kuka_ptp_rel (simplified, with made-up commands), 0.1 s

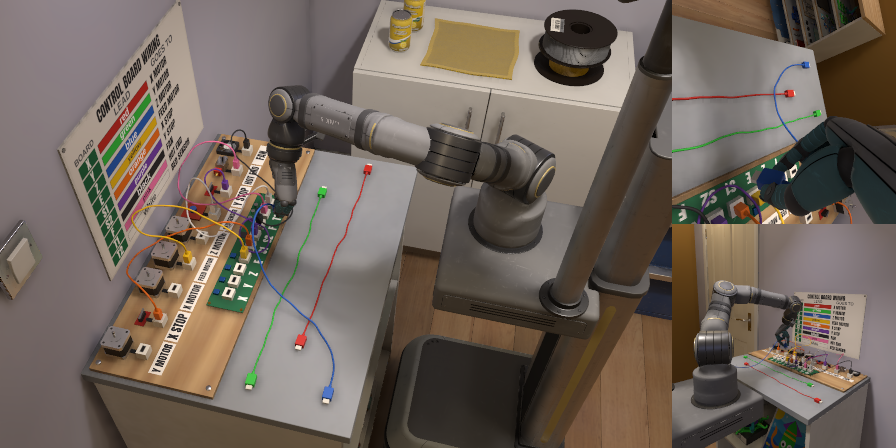R joints -61 53 -79 93 -102 -88 32, 499 130 1005, 36 -12 -93, -38 89 -26, 5, tips 13 27 105, 13 51 106, 5 38 53. Torso joints 572. Base. Camera 163 991 1960, 17 -65 -74, -97 -25 0

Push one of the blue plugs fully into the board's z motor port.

PTP_REL {A1 -0.65, A2 0.01, A3 0.89, A4 0.56, A5 3.47, A6 3.50, A7 0.56}
GRIP(0.0)
